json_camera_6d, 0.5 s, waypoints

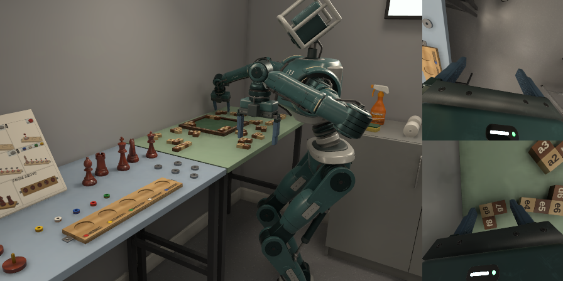R 68 -197 2358, 11 75 65, 94 12 -31, 73. L 146 -10 1201, -2 95 30, 83 18 -52, 110. Base. Camera 1373, 2 -95 -31
{"right": {"position": [0.068, -0.197, 2.358], "rotation": [0.311, -0.645, 0.698, 0.944, 0.121, -0.308], "gripper": 0.073}, "left": {"position": [0.146, -0.010, 1.201], "rotation": [0.551, -0.245, 0.798, 0.835, 0.180, -0.521], "gripper": 0.110}, "base": [0.000, 0.000, 0.000]}

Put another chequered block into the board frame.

{"right": {"position": [0.068, -0.192, 2.359], "rotation": [0.306, -0.647, 0.698, 0.945, 0.119, -0.304], "gripper": 0.047}, "left": {"position": [0.147, -0.010, 1.200], "rotation": [0.555, -0.242, 0.796, 0.832, 0.182, -0.525], "gripper": 0.110}, "base": [0.000, 0.000, 0.000]}
